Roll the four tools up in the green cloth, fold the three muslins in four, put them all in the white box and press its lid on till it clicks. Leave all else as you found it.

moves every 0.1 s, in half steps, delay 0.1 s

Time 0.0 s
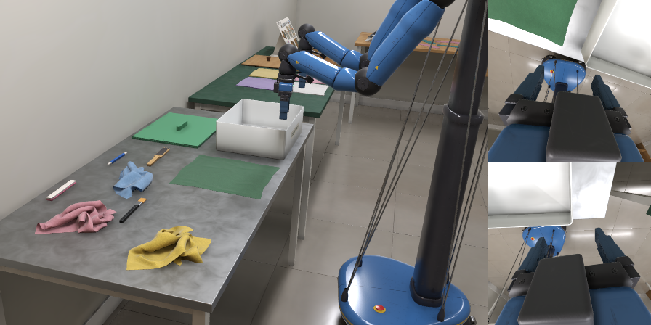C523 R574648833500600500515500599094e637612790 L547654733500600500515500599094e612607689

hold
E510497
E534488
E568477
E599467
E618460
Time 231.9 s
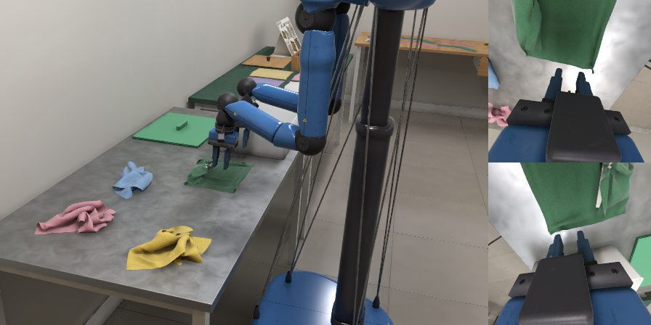C523 R505685727492600502406492534030e588639732 L488684672492600503596509472030e558639625

R493498498498524501500 L491500498
R493498498498526499500 L491500498
R491500496498528499500 L489500499
R491500496498530501500 L487498500
R491500496498532501500 L487498500498500499500
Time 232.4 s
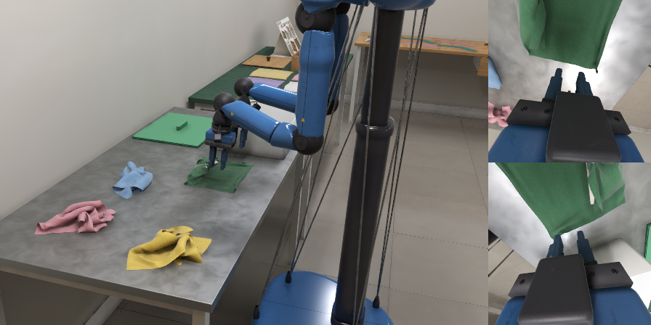C523 R503684727493600502417493556030e585639732 L485684671492600503596509472030e556639627

R489500497498534499500 L487500500
R489498497496534499500 L487500500
R489498497496534501500 L487500500
R491500496498536501500 L488500501
R491500496498536499500 L488500501499500498500
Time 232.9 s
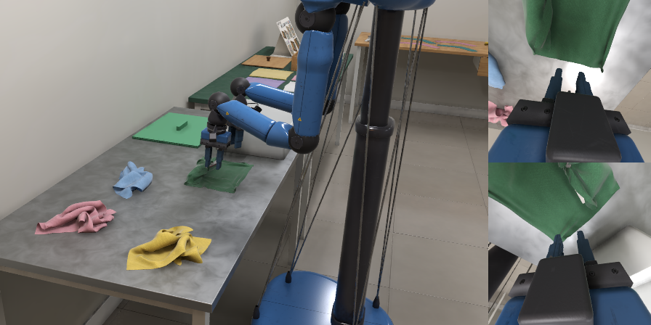C523 R500684726494600502440495580030e582639731 L482684671493600502596508472030e553639629

R489500497498534499500 L488500501
R489500499498534501500 L488500503
R489500499498534501500 L488500503
R489498499498532499500 L490500501
R491498496498532499500 L490500503
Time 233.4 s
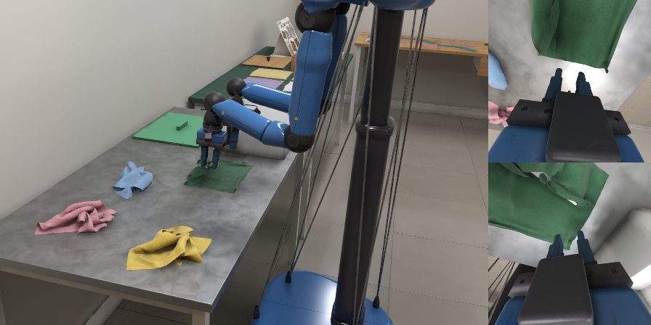C523 R497685725495600501470497595030e579639731 L478685672494600501596506472030e550639630

R491500496500534500500 L488500503499500498500
R489502499500534500500 L488500503
R487502500498534499500 L490502503
R487502498498536499500 L490502503
R489502497499536498500 L488502503499500498500
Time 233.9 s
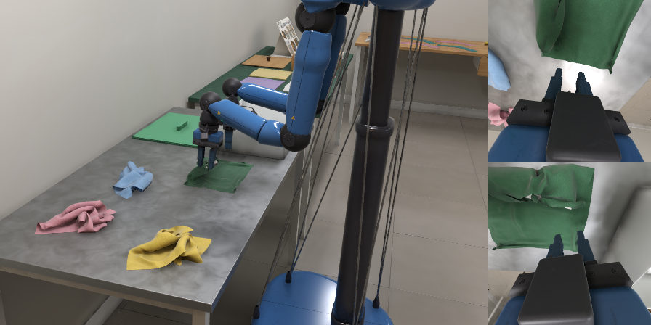C523 R493685725497600501502499600030e575639731 L476685673495600501596505472030e547639632

R489502499500536500500 L490502503
R487502500498536501500 L490502503
R489504499498536499500 L490504503
R489504499498536499500 L490504503
R489504499498534501500 L490502503499500498500
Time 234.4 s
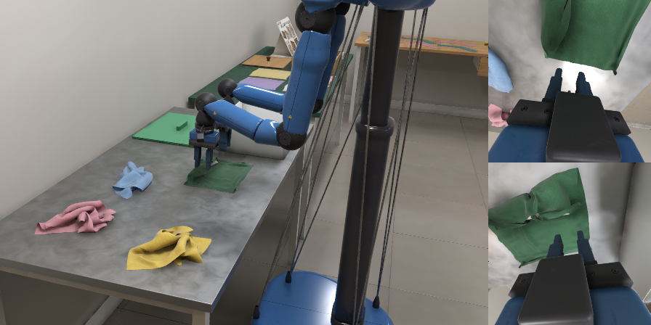C523 R490686724498600501537500593030e571638730 L473686673496600501596504472030e544638634

R489502499500534500500 L492502502
R489502499500534500500 L492504502
R492504500498532501500 L492504502
R494504500498532501500 L494502502499500498500
R494502500500532500500 L494502502
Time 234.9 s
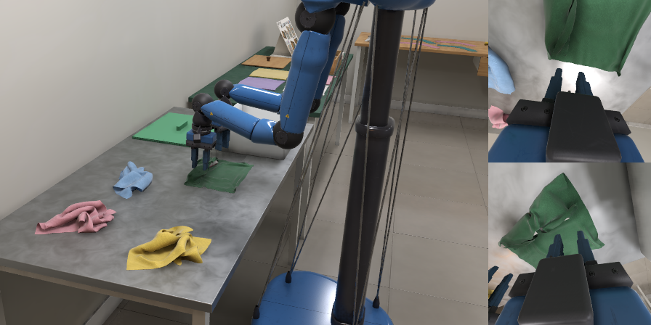C523 R488687724498600500565501576030e568638730 L470687674497600501596503472030e542638635

R494502500500534500500 L494502502
R494504502498534501500 L495504504
R494504502498534499500 L495504504
R494504502499536498500 L495504504499500498500
R494504500500536500500 L494504502
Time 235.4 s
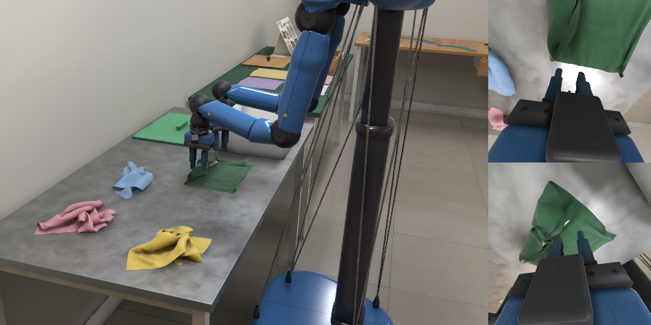C523 R486688724499600500586501551030e566637730 L469688675498600500596502472030e540638636

R494504500500536500500 L494504502
R494504500500536500500 L495504504
R494504502500536500500 L495504504499500498500
R496504501500534500500 L497504503
R496504501500532500500 L497502503
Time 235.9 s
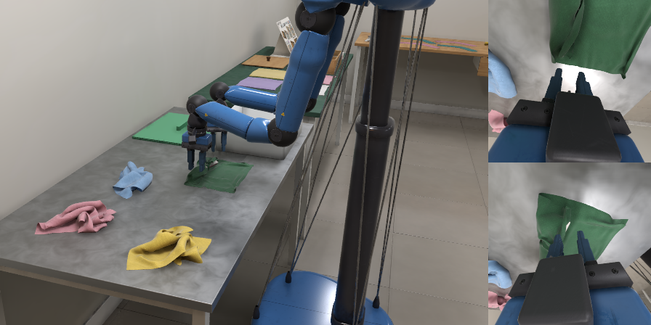C523 R484689724500600500598500518030e564637730 L467689676499600500596501472030e537637637

R496504501500530500500 L495502504
R496504501500528500500 L497502503
R496504501500524500500 L497504503499500498500
R498504501500522500500
R498502499499518498500 L498502501
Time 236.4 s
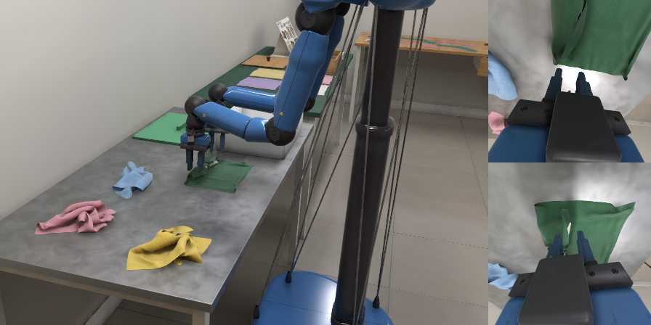C523 R483691725500600500600500491030e563637730 L466690677500600500596500472030e536637638

R498500499500514500500
R498500501500510500500 L498500501
R500500500500506500500
R500500500 L501500502
hold
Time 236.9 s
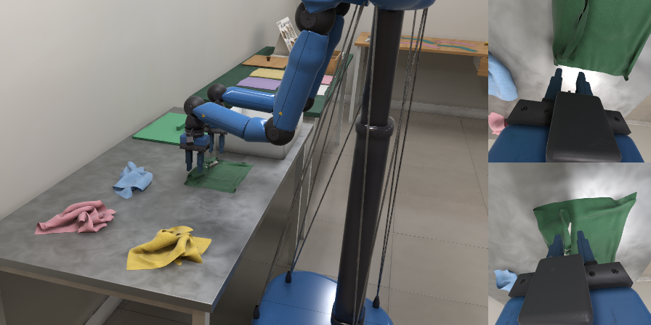C523 R482691725500600500598500480030e562636730 L466691677500600500596500472030e535637638

hold
hold
R501506512500504500500 L497504505
R501512525498508501500 L495510512
R501518531498510501500 L495512518
R501520531500510500500 L493514519
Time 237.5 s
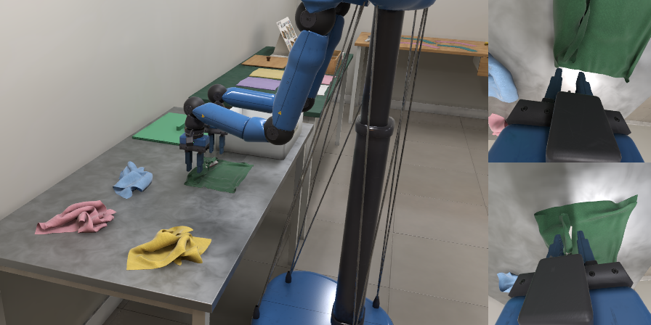C523 R483693727500600500597500477030e562637731 L465692678500600499596499472030e534636639

R501520525500508500500 L496516514
R501518516 L498514509
R502516506 L497514505
R501516502 L499514502
R501516502 L501514502
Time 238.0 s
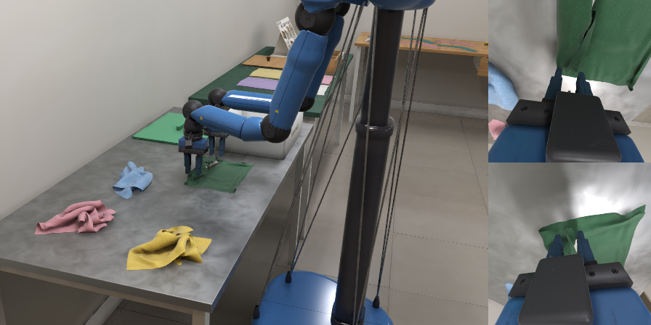C523 R483698733500600499596500472030e562637732 L464696682500600499596499472030e532636641

R499516502 L501514502
R501514502 L500514500
R500510500 L500512500
R500508500 L500508500
R500506500 L500504500
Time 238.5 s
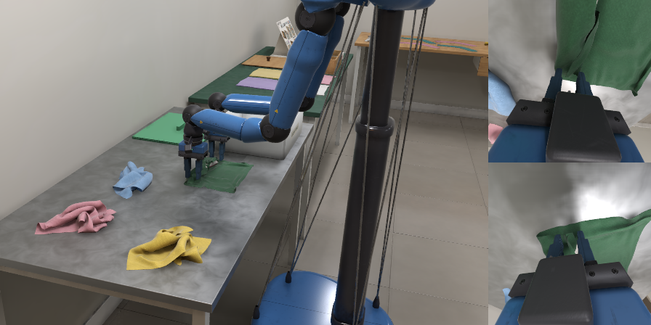C523 R483702733500600499596500472030e562637732 L464700682500600499596500472030e532635641

hold
hold
hold
L502500499
hold
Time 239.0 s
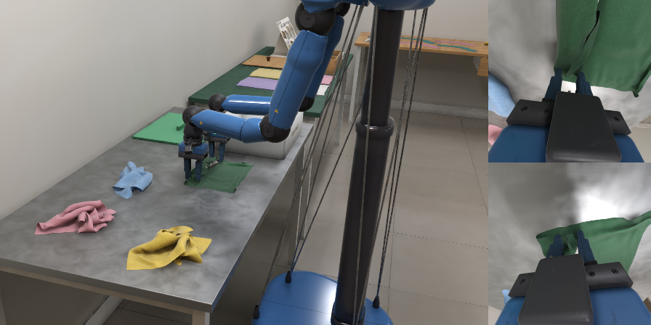C523 R483703733500600499596500472030e562637732 L464701682500600500596500472030e532635641

hold
hold
hold
hold
hold
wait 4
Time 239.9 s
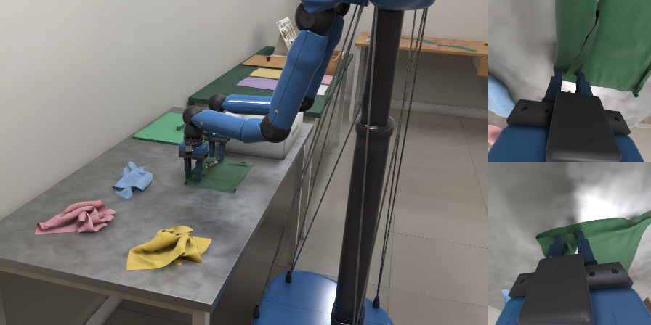C523 R483703733500600499596500472030e562637732 L464701682500600500596500472030e532635641

hold
hold
hold
hold
hold
